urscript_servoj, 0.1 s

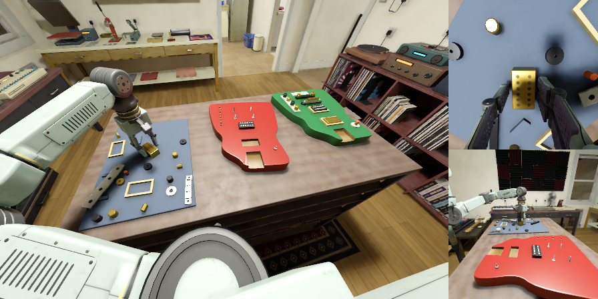R joints -73 102 80 102 76 97 110, 687 171 43, 0 0 -100, -63 78 -1, 47. Torso joints 617. Base. Head -14 48. Camera 233 -19 465, 65 -16 -74, -24 -97 0
servoj([-1.2721, 1.7801, 1.3973, 1.7771, 1.3261, 1.6894, 1.9250])
rq_move(156)
set_torso([0.617])
set_base([0.000, 0.000, 0.0000])
set_head([-0.2426, 0.8379])

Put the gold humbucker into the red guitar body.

servoj([-1.2659, 1.7859, 1.4006, 1.7715, 1.3234, 1.6960, 1.9159])
rq_move(241)
set_head([-0.2415, 0.8379])
